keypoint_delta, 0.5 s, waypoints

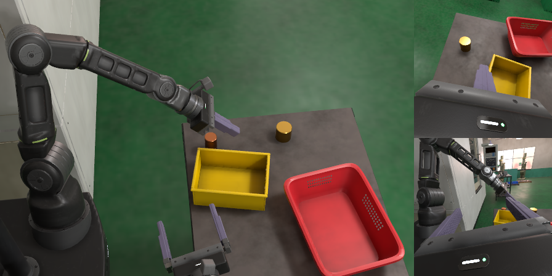R -75 1087 636, -25 7 96, 95 -15 26, 110. L 39 1214 991, 72 70 1, 2 0 -100, 0. Camera 1356, -2 78 62, 100 3 0

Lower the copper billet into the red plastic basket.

R500500500 L437522545494499440506500520
